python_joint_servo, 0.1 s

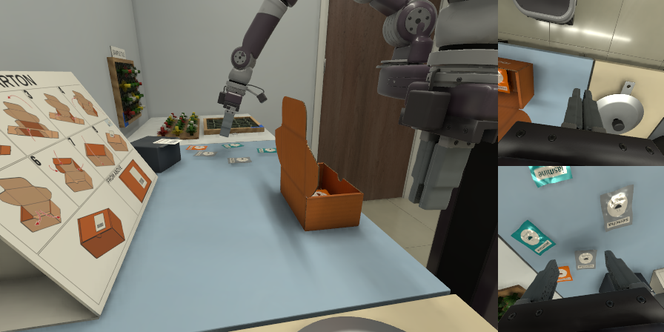R joints 17 46 25 75 12 17 -19, 562 -324 81, 29 -2 -96, 14 99 2, 78. L joints 19 34 8 124 7 9 -28, 380 295 121, 8 0 -100, 2 100 1, 6. Torso joints 711. Base. Camera 629 530 258, -16 -93 -34, -99 17 -2
right.servo_j([0.289, 0.810, 0.430, 1.317, 0.206, 0.303, -0.334])
right.gripper.move(0.078)
left.servo_j([0.335, 0.598, 0.138, 2.167, 0.129, 0.165, -0.484])
left.gripper.move(0.006)
torso.move(0.711)
base.move(0.000, 0.000, 0.000)

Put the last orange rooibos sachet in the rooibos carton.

right.servo_j([0.345, 0.987, 0.323, 1.097, 0.181, 0.418, -0.340])
left.servo_j([0.335, 0.598, 0.138, 2.167, 0.127, 0.166, -0.482])
left.gripper.move(0.008)
